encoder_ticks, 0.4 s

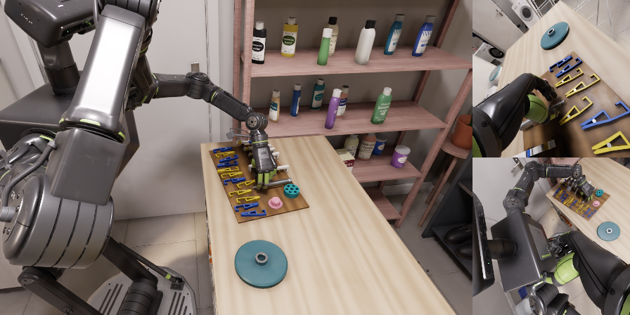R joints 114 38 -56 107 -25 99 -111, 172 -90 528, -82 1 -57, 42 68 -60, 49, tips 15 15 124, 21 79 125, 4 79 125, -12 80 122, -27 82 110. L joints 57 59 -73 93 99 -50 -45, 475 244 39, -1 0 -100, -41 91 0, 21, tips 15 -29 124, 24 -65 125, 6 -65 125, -10 -40 66, -22 -39 60. Torso joints 462. Base. Camera 488 -596 759, -9 80 -59, 99 13 2
3349,2479,1416,3264,1764,3176,785,49,15,15,124,21,79,125,4,79,125,-12,80,122,-27,82,110,2694,2722,1219,3101,3169,1480,1541,21,15,-29,124,24,-65,125,6,-65,125,-10,-40,66,-22,-39,60,462,0,0,2048

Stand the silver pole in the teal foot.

3349,2479,1416,3264,1764,3176,785,50,15,15,124,21,80,125,4,79,125,-12,79,122,-27,82,110,2675,2712,1218,3083,3168,1495,1522,20,15,-29,125,24,-65,126,6,-65,126,-10,-40,66,-21,-39,60,462,0,0,2048
